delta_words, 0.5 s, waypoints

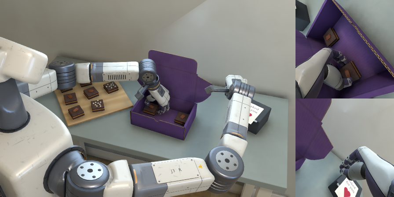R 307 850 996, 6 94 34, 13 -34 93, 0, tips 15 42 124, 21 53 126, 4 52 125, -13 51 121, -28 53 109. L 16 984 1072, -31 88 37, -87 -42 27, 41, tips 15 -19 124, 24 -75 125, 6 -76 125, -10 -40 64, -21 -39 58. Camera 1835, -1 66 75, 100 1 0

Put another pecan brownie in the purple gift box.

R right 0t500504499i500497498m500500501r500500500l500500500 L up 36 near 3 tipright 1 open 10t500505500i500494500m500496500r500500502l500500502
